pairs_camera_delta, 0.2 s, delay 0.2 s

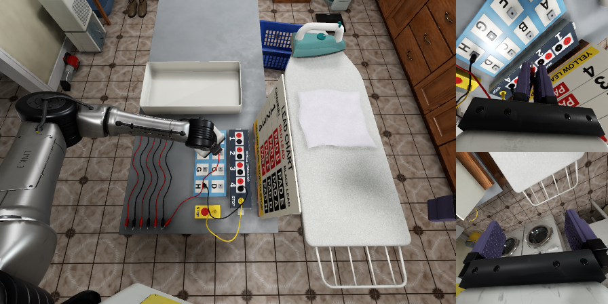R 417 116 355, 0 36 93, 96 28 -11, 94. L -51 -23 728, 15 14 98, 72 -69 -1, 10. Head 17 69. Camera 849, 0 -36 -93

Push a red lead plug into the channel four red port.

R: position x=+0 y=+0 z=+0 | L: position x=+76 y=+78 z=+3 rotation rx=-23.8 ry=+8.4 rz=-3.4 grip=-10 | head pan=+0.1 tilt=+0.0
